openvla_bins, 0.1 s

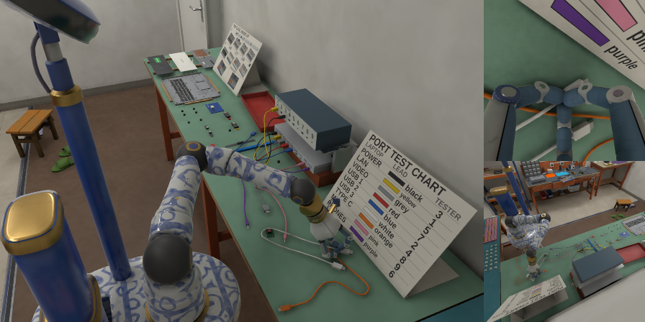R 298 270 1199, 52 74 43, 30 31 -90, 2, tips 0 -9 132, 5 4 130, -10 6 132. Base. Camera 1722, -3 -82 -57

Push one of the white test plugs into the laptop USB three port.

128 125 126 127 128 129 0 128 128 128 127 128 127 128 128 128 128 128 128
